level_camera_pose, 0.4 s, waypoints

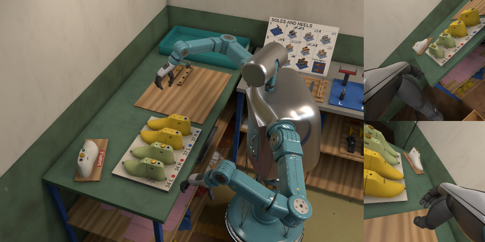R -124 1263 1669, 0 100 0, -93 0 -36, 33, tips 15 22 125, 24 70 125, 7 71 125. L 30 1249 941, 0 100 0, 91 0 -41, 96, tips 15 12 123, 21 -106 124, 4 -106 125. Base. Camera 2246, -2 67 74, 100 3 0
R469816667500600500407500464033t500500500i500500500m500500500 L508812485500600500591500459096t500500500i500500500m500500500 B500500500

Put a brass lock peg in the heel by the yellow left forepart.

R474816705500600500400500492033
